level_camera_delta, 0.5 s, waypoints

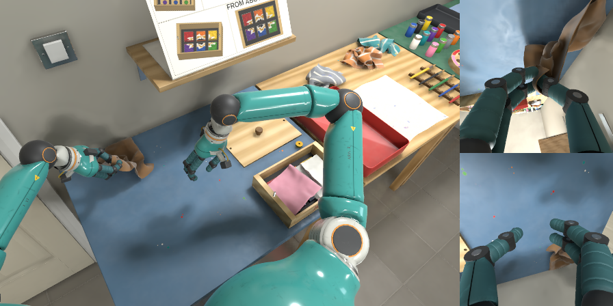R -56 713 506, -27 96 -5, -79 -25 -56, 38, tips 0 -28 145, 12 27 147, -12 27 147. L -310 729 535, 39 77 50, -54 -24 80, 0, tips 0 6 146, 12 -5 147, -12 -2 147. Base. Camera 862, 3 78 63, 100 -3 0

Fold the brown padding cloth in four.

R505500500503465513501t500500500i500500500m500500500 L508458471508516527500t500473483i500520489m500519490 B500500500
